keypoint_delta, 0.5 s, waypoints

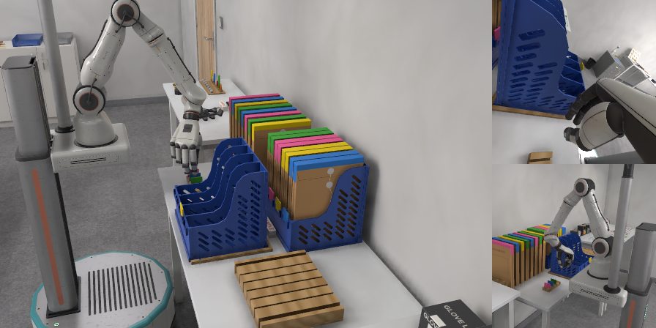R -209 815 1706, 0 100 -4, -16 -4 -99, 15, tips 21 48 177, 34 84 178, 9 84 177, -14 57 94, -31 56 84. Base. Camera 958, 0 42 91, 100 0 0

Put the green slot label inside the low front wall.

R500555589488498504515500515t500500500l500500500 B500500500
